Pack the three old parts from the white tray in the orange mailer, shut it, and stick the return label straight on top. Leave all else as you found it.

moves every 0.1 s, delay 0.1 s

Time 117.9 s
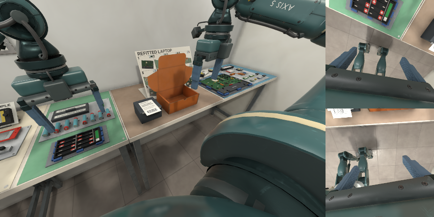C538 R537541340499600500576500564110e600508305 L441554307500600500577500564110e400514247 E460537

hold
E510501
E534504
E561508
E576510
E568509
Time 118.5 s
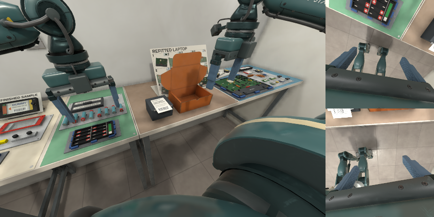C539 R554541333500600500585500552110e611507289 L454553315500600500586500552110e404514262 E469539

hold
hold
hold
hold
hold
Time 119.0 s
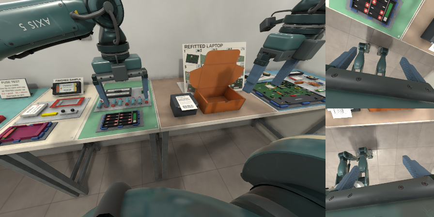C540 R573540321500600500594500534110e620507267 L471553322500600500594500534110e412513280 E480540

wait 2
R500499500 L500499500
R500494500e500494500 L500494500e500494500
R500487500e500487500 L500487500e500487500
R500481500e500481500 L500480500e500481500
R500476500e499477500 L500476500e501478500
R500474500e499476500 L500474500e501476500
